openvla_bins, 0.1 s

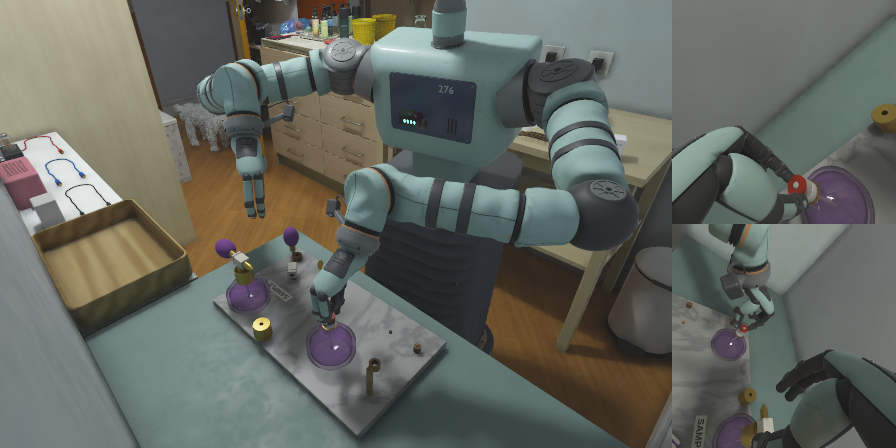R -133 -36 714, 4 83 56, 7 56 -83, 44, tips 12 11 105, 18 67 105, 4 68 105. L -9 141 636, 1 83 56, 59 -46 67, 7, tips 13 -25 104, 13 -52 106, 6 -37 56. Base. Camera 591, -4 -82 -57

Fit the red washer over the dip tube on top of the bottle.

128 128 128 128 128 128 140 128 128 128 128 128 128 128 128 128 128 130 129 128 128 128 0 128 128 128 128 128 128 128 128 128 128 128 128
